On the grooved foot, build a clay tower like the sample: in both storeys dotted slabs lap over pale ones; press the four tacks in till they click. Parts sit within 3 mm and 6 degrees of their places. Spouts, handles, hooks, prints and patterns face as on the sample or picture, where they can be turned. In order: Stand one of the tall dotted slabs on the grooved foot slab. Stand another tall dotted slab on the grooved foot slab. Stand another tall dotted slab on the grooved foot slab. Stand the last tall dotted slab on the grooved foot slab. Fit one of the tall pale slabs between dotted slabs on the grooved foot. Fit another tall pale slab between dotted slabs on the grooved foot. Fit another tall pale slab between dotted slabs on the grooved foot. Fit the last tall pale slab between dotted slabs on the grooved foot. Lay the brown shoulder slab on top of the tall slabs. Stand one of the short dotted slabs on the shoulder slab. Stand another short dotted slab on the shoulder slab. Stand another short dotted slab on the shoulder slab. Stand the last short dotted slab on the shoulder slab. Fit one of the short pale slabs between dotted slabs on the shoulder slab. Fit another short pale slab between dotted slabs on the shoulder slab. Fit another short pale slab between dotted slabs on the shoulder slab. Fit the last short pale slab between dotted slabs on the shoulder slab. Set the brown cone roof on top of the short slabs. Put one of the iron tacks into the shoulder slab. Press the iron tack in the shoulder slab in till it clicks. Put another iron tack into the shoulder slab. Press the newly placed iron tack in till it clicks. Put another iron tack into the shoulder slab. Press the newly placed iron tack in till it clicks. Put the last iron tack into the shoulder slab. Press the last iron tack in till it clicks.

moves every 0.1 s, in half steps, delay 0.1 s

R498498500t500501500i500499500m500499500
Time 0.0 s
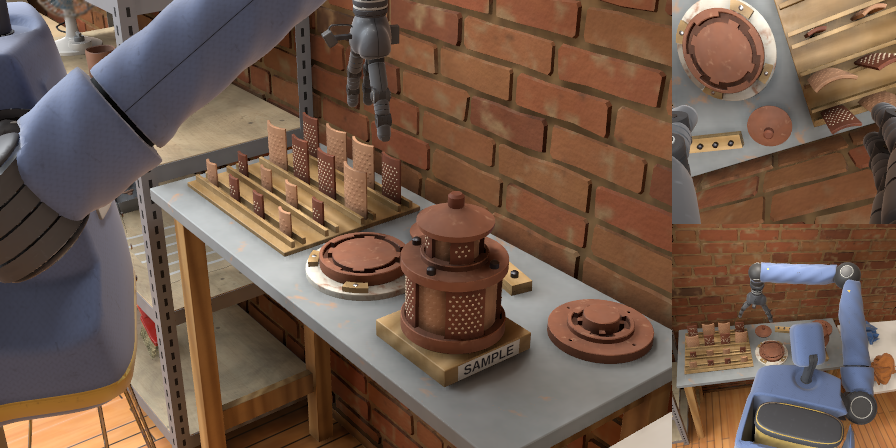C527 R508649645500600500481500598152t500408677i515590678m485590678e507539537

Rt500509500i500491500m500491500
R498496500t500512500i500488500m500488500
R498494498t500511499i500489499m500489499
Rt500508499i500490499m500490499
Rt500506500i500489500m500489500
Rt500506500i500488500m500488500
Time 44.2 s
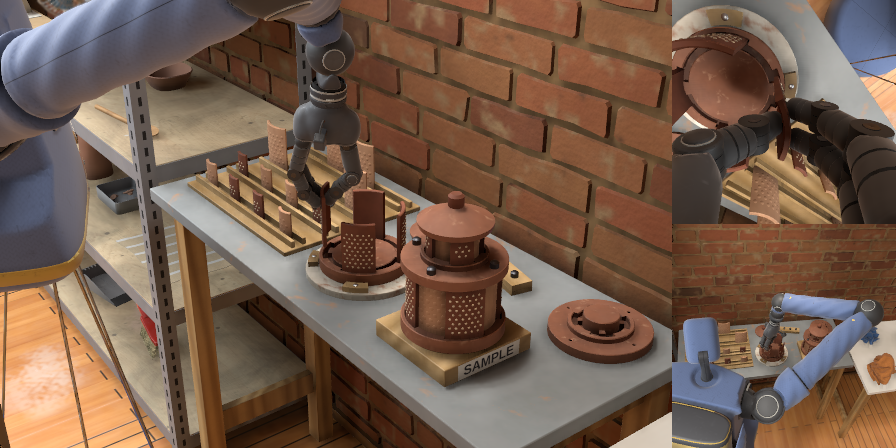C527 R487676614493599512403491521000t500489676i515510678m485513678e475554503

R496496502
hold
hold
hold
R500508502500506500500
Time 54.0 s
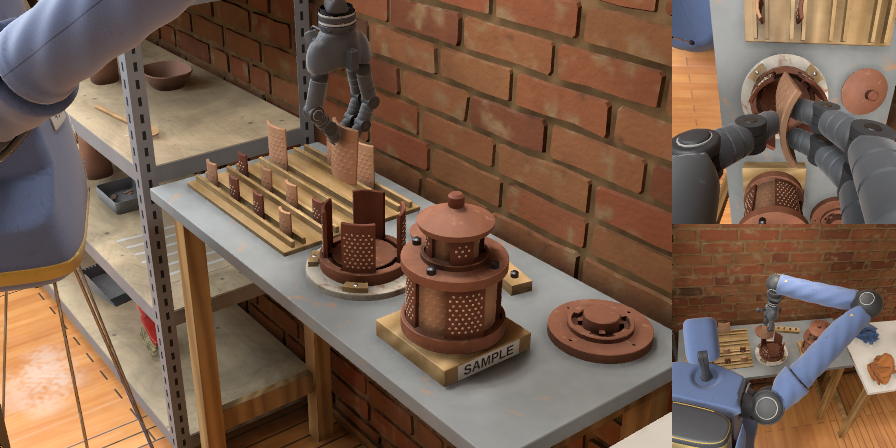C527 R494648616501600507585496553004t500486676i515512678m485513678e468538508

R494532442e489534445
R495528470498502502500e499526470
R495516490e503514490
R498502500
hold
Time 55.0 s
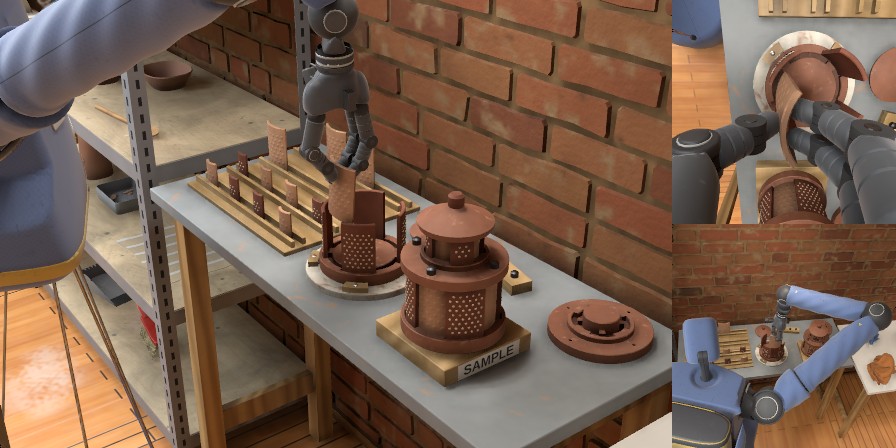C527 R493661604500600508586496551004t500486676i515512678m485513678e467547495

R494558501e518534496
R494552499e518534496
R494542499e514530495
R492534499e512524495
R494524501e508518495
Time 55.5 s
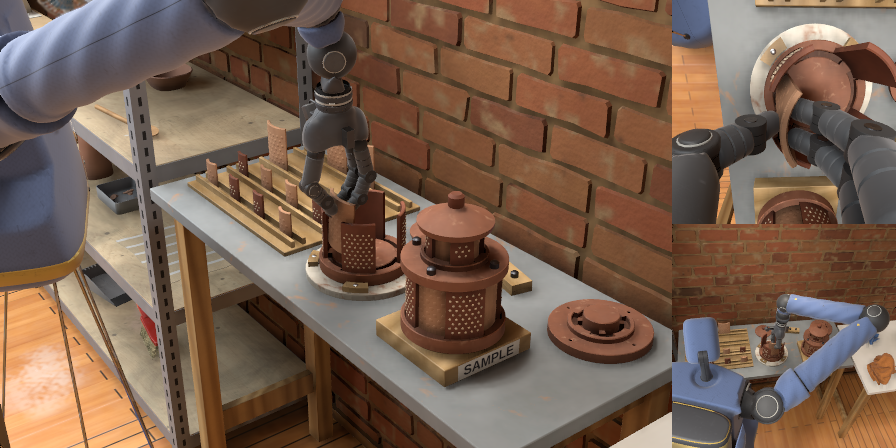C527 R492675604501600508586495550004t500486676i515512678m485513678e471555496

R496518500
R496512500
R496508500
R498504502
R500502502500498500500
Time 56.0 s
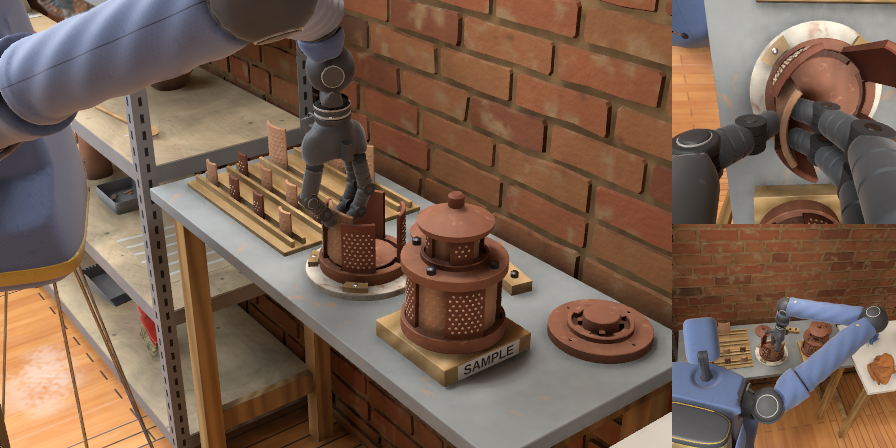C527 R492680603501600508586495550004t500486676i515512678m485513678e473558496

R500500498500496500500
R500498496500494498500
R498500500500494496500
R494502505497496494500
R490506505495500492500
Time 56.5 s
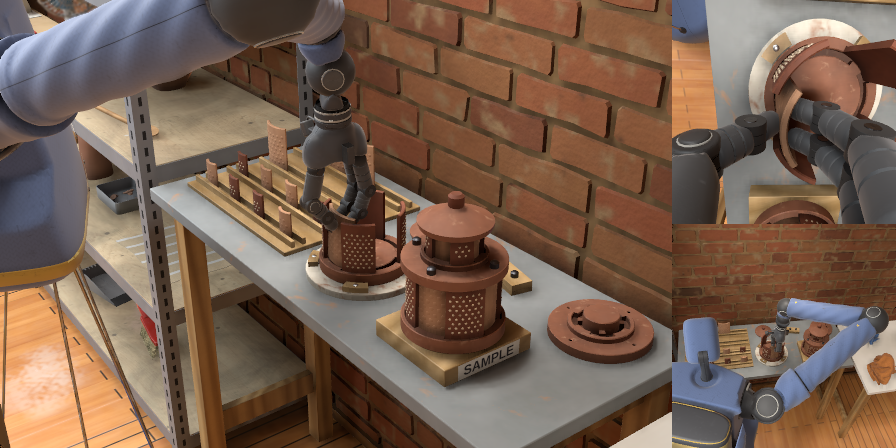C527 R492681603503600507584494554004t500486676i515512678m485513678e474558496

R490508505495500490500
hold
R496500502
hold
Rm500491496
Rt500508497i500493497m500493497
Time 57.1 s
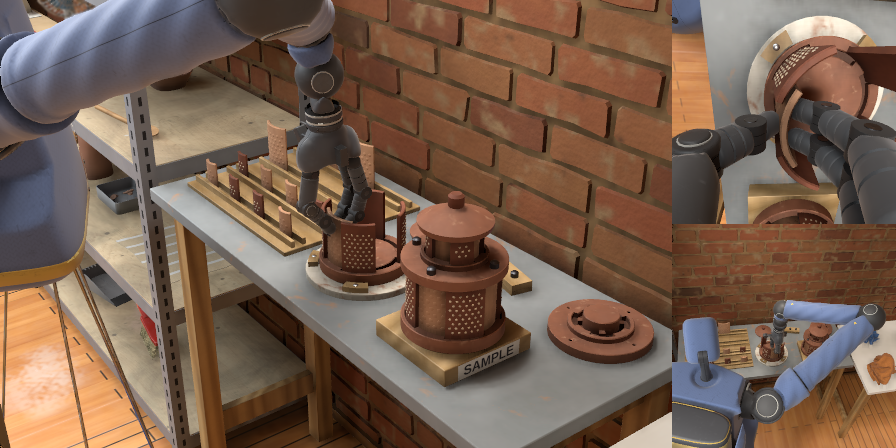C527 R491683603507600505584492554004t500486676i515512678m485513678e475558499

Rt500503499i500498499m500498499
Rt500499500i500501500m500501500
Rt500498500i500502500m500502500
Rt500497500i500503500m500503500
Rt500496500i500504500m500504500
Rt500494500i500506500m500505500
hold
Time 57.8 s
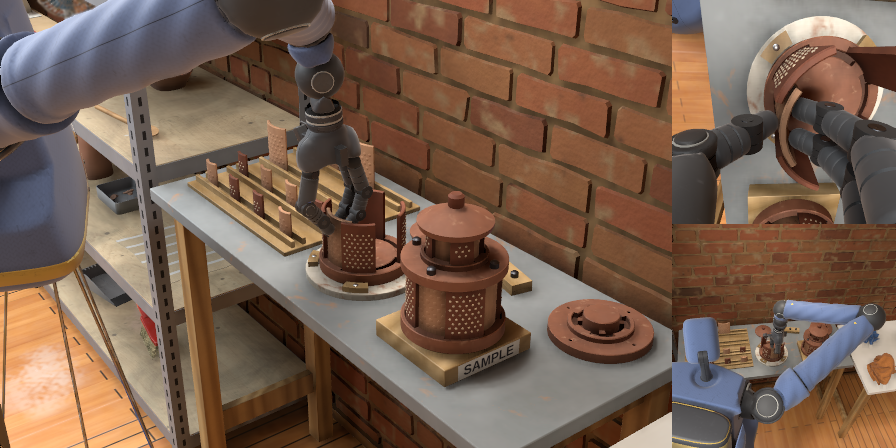C527 R491683604507600505584492554011t500482677i515516678m485517678e475558499

hold
hold
hold
hold
R496464500e485482495
R497432506e476462496
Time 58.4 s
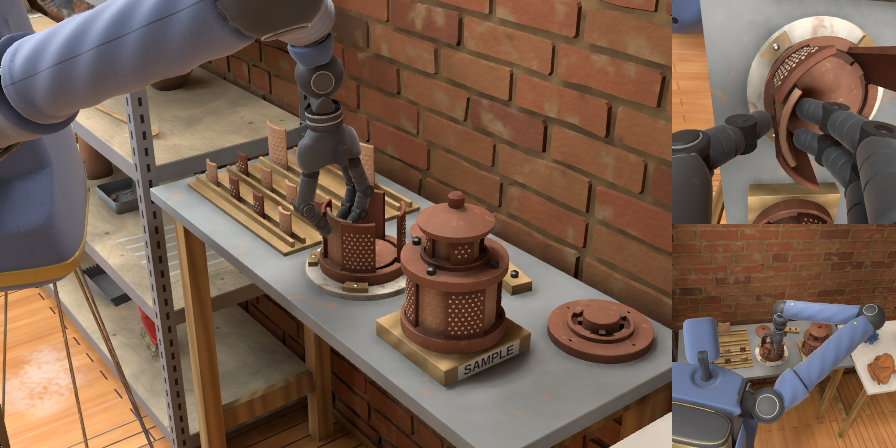C527 R491680603507600505584492554020t500478677i515520678m485520678e474556499

R502422536
R507436570498500500500
R512458597e527466590
R513476607e532474601
R511486609500498500500e532486599
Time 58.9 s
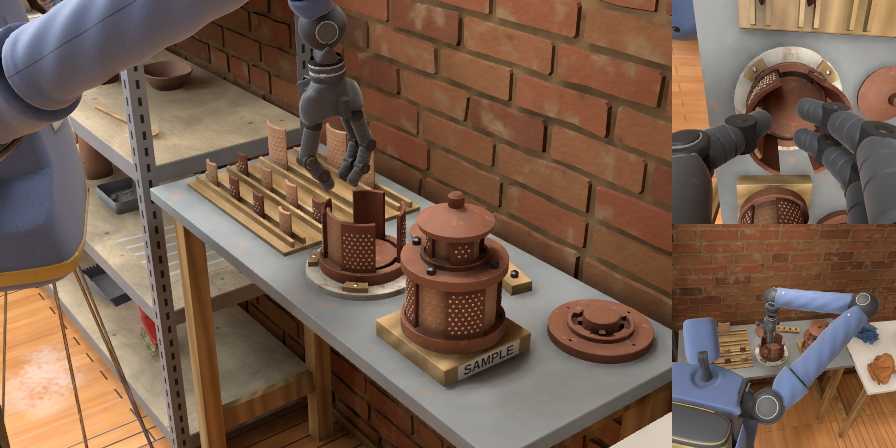C527 R493667619507600504584492554020t500478677i515520678m485520678e475546511

R509490610500498500500e532494599
R509494610e530498602
R511496609e526500602
R513500609e524506600
R511504609500498500500e522510600
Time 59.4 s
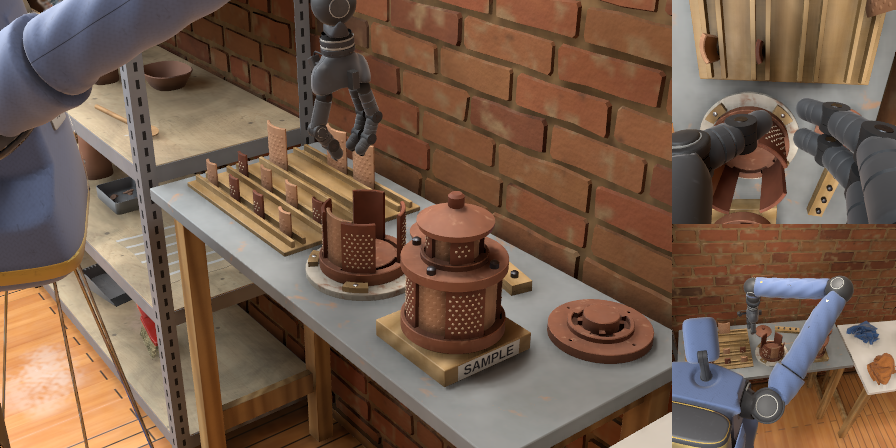C527 R497665648506600503583493555020t500478677i515520678m485520678e483543540

R511506609e516512601
R511510611e514516603
R511512609502500500500e512520601
R511514609e508522602
R510522605e504528602
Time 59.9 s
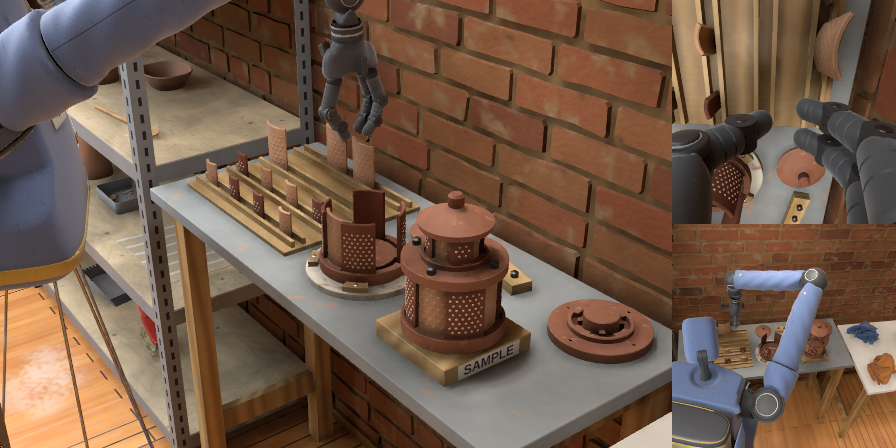C527 R501668677505600503583494556020t500478677i515520678m485520678e487545569

R510528598e503532596
R507528574500498498500
R503528548
R500518522
hold
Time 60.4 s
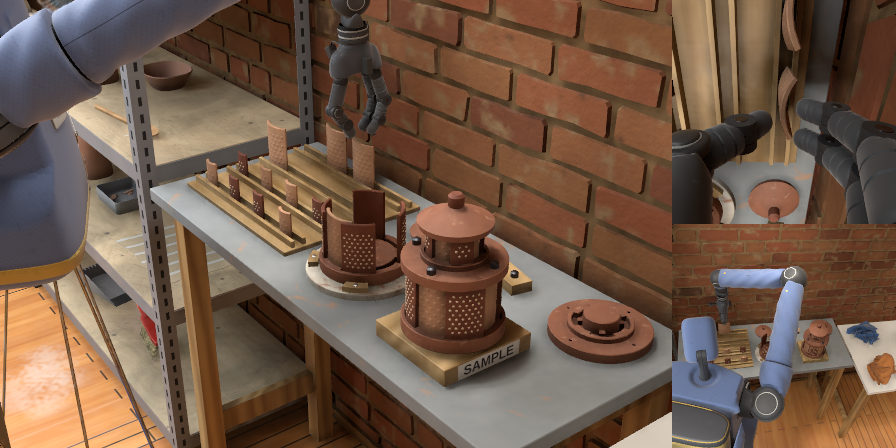C527 R504676697505600502582495557020t500478677i515520678m485520678e488552592

R498498500502500500500
R498498500
R498500502
R498512502
R498524500
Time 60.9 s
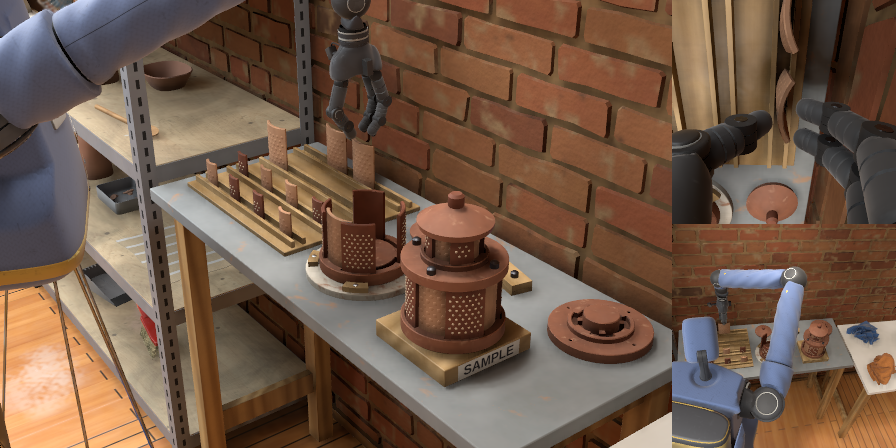C527 R504676697505600503582494557020t500478677i515520678m485520678e488553592

R498534500
R498536500e509524507
R498532502e507520507
R496524500
R496512500
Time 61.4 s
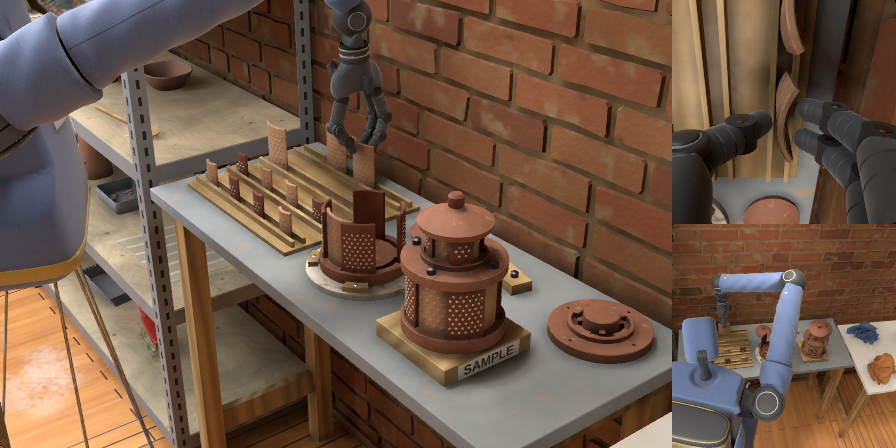C527 R504685697505600503582494557020t500478677i515520678m485520678e490557593

hold
R498498502
R498498502
Rt500505500i500495500m500496500
Ri500494500m500495500
Rt500505500i500494500m500495500
Rt500505500i500494500m500495500
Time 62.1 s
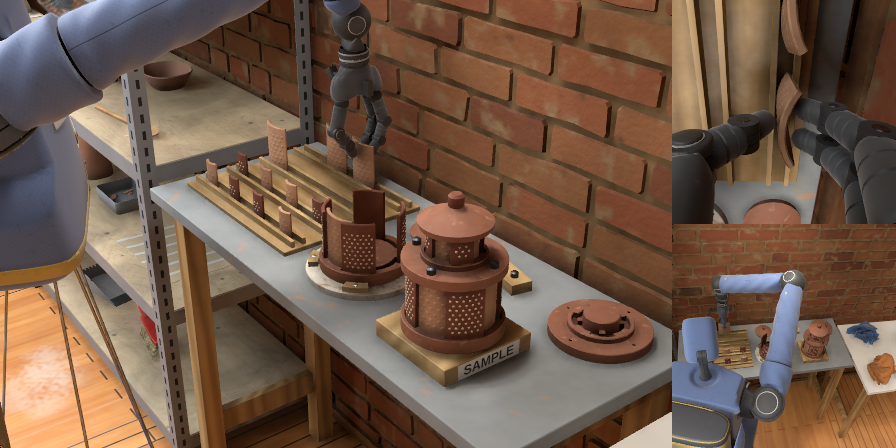C527 R504687697505600503582494557012t500482677i515516679m485517678e491559593

Rt500505500i500494500m500495500
Rt500502500i500494500m500495500
Rt500502499i500497499m500498499
Rt500507497i500495497m500496498
Rt500512495i500493496m500493497
Rt500513494i500491496m500492496
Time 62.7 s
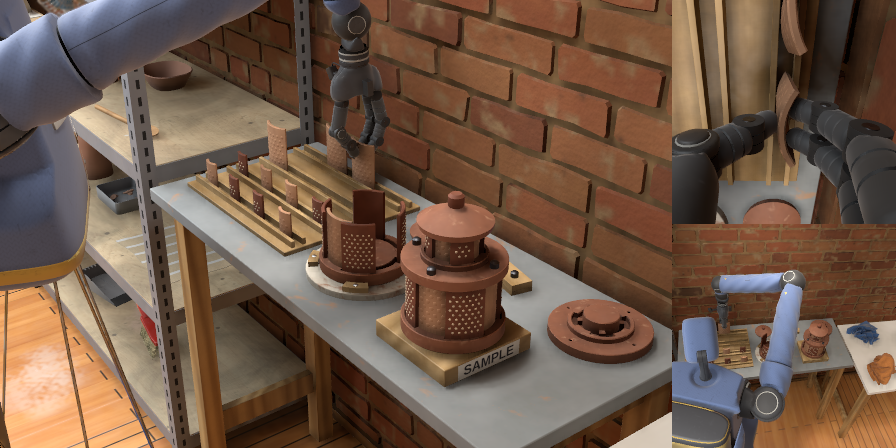C527 R504687697505600503582494557005t500485677i515511678m485513678e491559593

Rm500491496
Rt500512495
Ri500490496
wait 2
R498466500
R497432494500498500500
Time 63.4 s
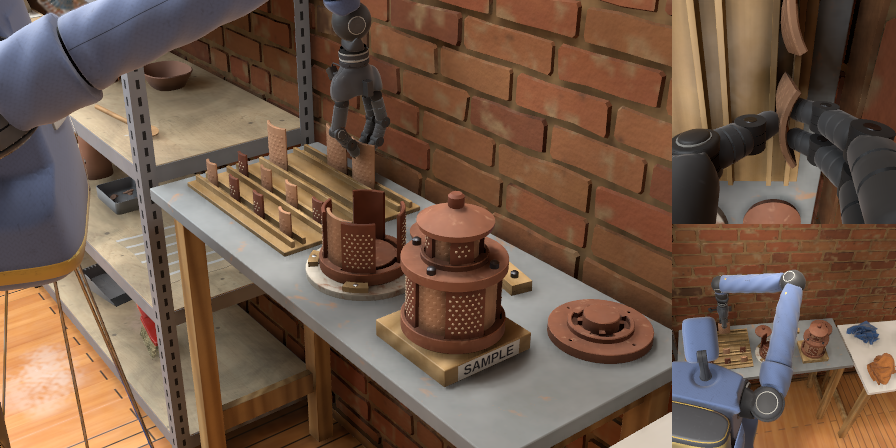C527 R504687697505600503582494557003t500486676i515511678m485513678e491559593

R499412472500488500500e484446459
R501414448500476500500e482440437
R505424427500466502500e484446419
R506438415500460502500e485456411
R509446407500456502500e485460405
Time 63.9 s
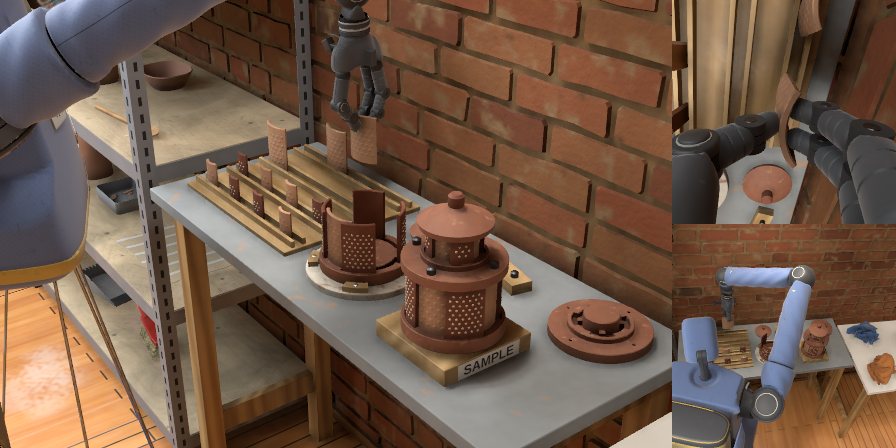C527 R504668687504600505573494569003t500486676i515511678m485513678e486545580

R507452405498456502500e483464405
R506458403498454504500e479468408
R506462403498454504500e477472412
R508464401498454502500e475474412
R508468399498452502500e471476414
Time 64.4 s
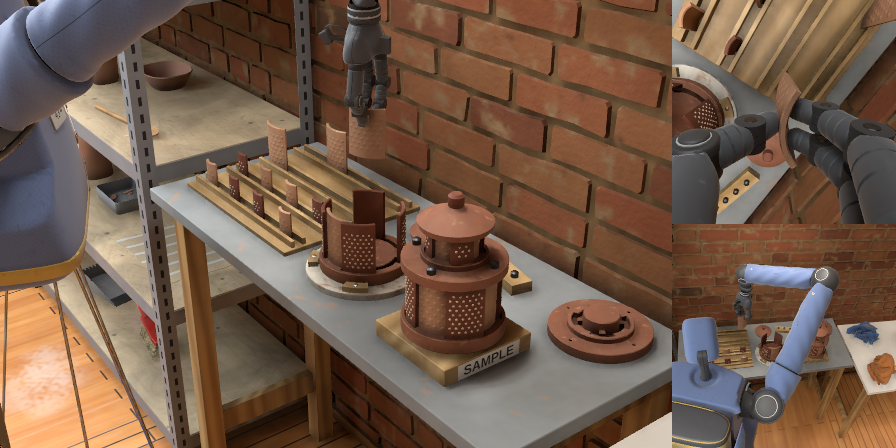C527 R507656661500600506539494592003t500486676i515511678m485513678e480535554

R506474399498452502500e470480421
R506474399498452502500e468480425
R508478399496452502500e469482431
R508482397496452502500e467484433
R506490399496452502500e471494434
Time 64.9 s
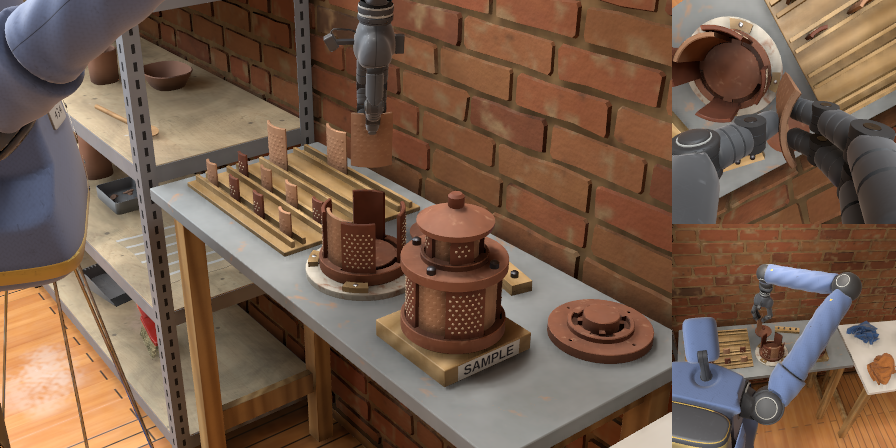C527 R509649633496600505495495600003t500486676i515511678m485513678e471529531

R508494399496452502500e485518427
R508508403496454500500e491526431
R507518413496458500500e491518447
R502526441496472500500e497512470
R499528472498486500500e505514487
